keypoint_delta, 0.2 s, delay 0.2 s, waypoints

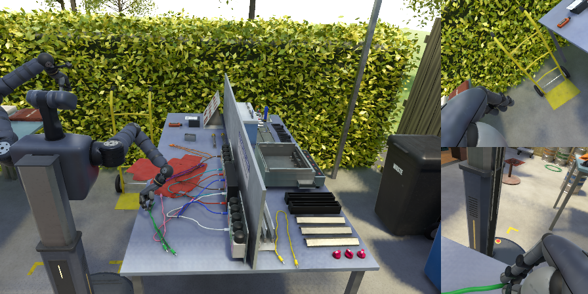R -354 1000 1229, 4 91 -41, -100 0 -9, 0, tips 15 37 126, 25 49 126, 7 53 127, -10 43 56, -22 42 51. L -865 492 1602, 0 100 0, 6 0 -100, 96, tips 15 12 123, 21 -106 124, 4 -106 125, -13 -107 122, -28 -104 102. Base. Camera 1081, 2 45 89, 100 -4 0

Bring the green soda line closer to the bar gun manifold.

R496549501499506513499507513t503527490i495489496m498488494r500500500l501499501 L499500500 B499500500
